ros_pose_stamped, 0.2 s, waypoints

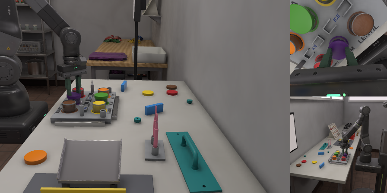R 315 23 935, 0 0 -100, -69 -72 0, 34. Base. Camera 558 -970 1268, 6 94 -33, 100 -5 4
pose: {position: {x: 0.3153, y: 0.0230, z: 0.9353}, orientation: {x: -0.927, y: 0.374, z: -0.001, w: 0.000}}
gripper: {position: 0.0340}
base: {forward: 0.0000, left: 0.0000, turn_left: 0.000}

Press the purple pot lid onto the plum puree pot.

pose: {position: {x: 0.3151, y: 0.0152, z: 0.9415}, orientation: {x: -0.927, y: 0.374, z: 0.000, w: 0.000}}
gripper: {position: 0.0740}
base: {forward: 0.0001, left: 0.0000, turn_left: 0.000}
